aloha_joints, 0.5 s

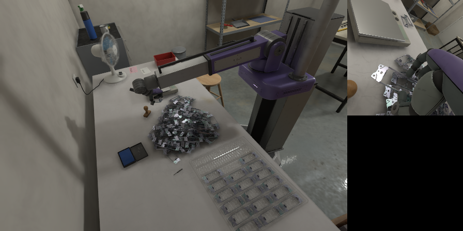R joints 0 82 256 -29 -111 128, 701 -99 115, -8 -1 -100, -68 -73 6, 11, tips 17 25 104, 18 71 106, 7 32 70, -8 29 65, -17 31 57. Torso joints 658. Base. Camera 753 825 819, -12 -73 -68, -97 24 -9
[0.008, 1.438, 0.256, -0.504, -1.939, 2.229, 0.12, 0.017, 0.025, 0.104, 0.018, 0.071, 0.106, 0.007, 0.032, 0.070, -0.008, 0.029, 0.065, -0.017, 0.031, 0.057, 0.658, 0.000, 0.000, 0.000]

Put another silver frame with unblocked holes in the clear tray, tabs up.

[-0.054, 1.440, 0.243, -0.493, -1.928, 2.238, 0.00, 0.018, 0.035, 0.100, 0.019, 0.060, 0.101, 0.007, 0.032, 0.070, -0.008, 0.029, 0.064, -0.016, 0.031, 0.057, 0.658, 0.000, 0.000, 0.000]
